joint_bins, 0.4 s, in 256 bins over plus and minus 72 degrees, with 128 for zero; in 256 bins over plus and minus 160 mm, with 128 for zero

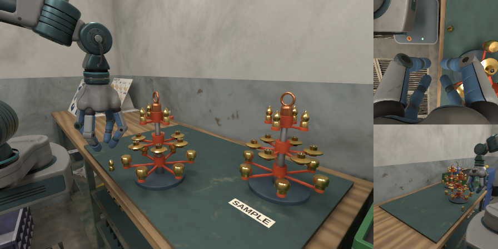R joints 110 -94 -15 129 -13 67 40, 237 -181 150, -2 10 -100, 72 -69 -8, 34, tips 0 -26 158, 26 0 158, 0 26 157, -26 0 157. Torso joints 581. Base. Camera 87 -739 339, 61 75 -26, 78 -63 -1

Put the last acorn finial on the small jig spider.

120 118 128 134 135 120 138 53 128 128 128 128 128 128 128 128 128 128 128 128 128 128 128 128
